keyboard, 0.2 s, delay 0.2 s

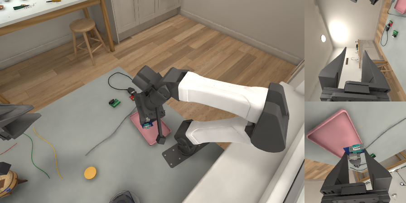R -21 559 343, -35 90 26, -89 -24 -38, 44. L -319 367 252, 63 0 78, -17 98 14, 44. Camera 639, 0 78 62, 100 0 0

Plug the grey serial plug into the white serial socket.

R> d4 f13 w1 i3 e2 l4 x10
